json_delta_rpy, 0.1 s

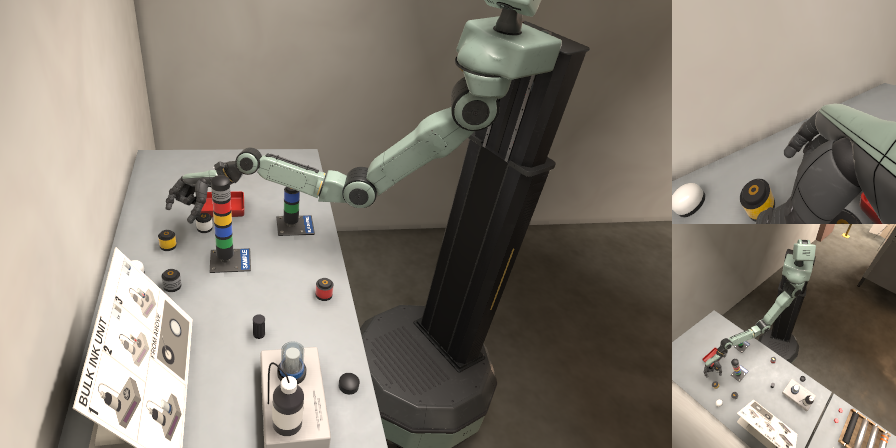R 748 -438 101, 65 27 -71, 39 -92 0, 51, tips 19 8 149, 19 103 150, 8 52 89, -13 49 79. Base. Camera 1097 879 1106, -45 -65 -61, -85 52 8

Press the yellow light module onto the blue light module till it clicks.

{"arm": {"position": {"x": 2.1, "y": -0.5, "z": -2.3}}}
